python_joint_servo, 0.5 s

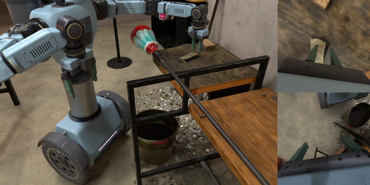R joints 89 64 -70 128 -78 105 -114, 330 -268 800, 0 0 -100, 0 100 0, 110. L joints 76 58 -74 70 82 -90 -107, 509 473 669, 1 0 -100, 89 -46 1, 37. Torso joints 17. Camera 872 -758 1230, -44 70 -56, 86 50 -6
right.servo_j([1.550, 1.114, -1.214, 2.237, -1.364, 1.841, -1.993])
right.gripper.move(0.110)
left.servo_j([1.326, 1.021, -1.299, 1.222, 1.431, -1.577, -1.870])
left.gripper.move(0.037)
torso.move(0.017)

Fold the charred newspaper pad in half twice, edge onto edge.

left.servo_j([1.295, 0.979, -1.312, 1.162, 1.411, -1.557, -1.880])
left.gripper.move(0.027)
